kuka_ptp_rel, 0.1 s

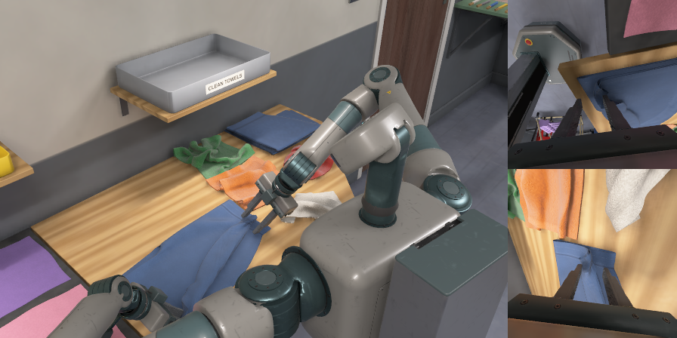R joints 107 33 -124 131 -131 50 19, 548 -67 38, 42 32 -85, -89 -5 -45, 50. L joints 82 90 -101 139 104 -49 -47, 346 278 36, 4 -62 -79, 99 10 -3, 50. Torso joints 613. Base. Camera -395 611 1015, 67 -49 -56, -59 -81 0

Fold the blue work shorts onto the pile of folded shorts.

R: PTP_REL {A1 0.74, A2 -1.10, A3 0.49, A4 -0.14, A5 2.10, A6 1.70, A7 1.41}
R: GRIP(56.0)
L: PTP_REL {A1 0.75, A2 -0.79, A3 0.78, A4 0.04, A5 0.03, A6 -1.91, A7 0.29}
L: GRIP(55.2)
